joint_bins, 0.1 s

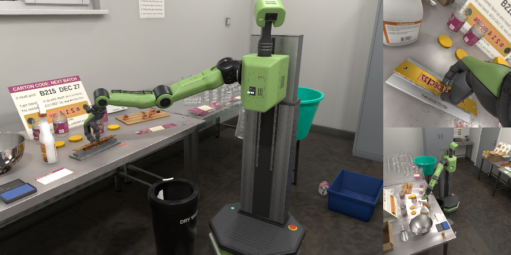R joints 56 43 37 -87 56, 528 -638 56, -1 19 -98, -4 -98 -19, 22, tips 14 29 124, 24 64 125, 6 67 125, -10 43 56. Torso joints 572. Base. Camera 1487 516 614, -80 -51 -33, -53 85 -1

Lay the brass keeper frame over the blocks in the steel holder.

128 128 128 128 128 17 128 128 128 128 128 128 128 128 128 128 128 128 128 128 128 128
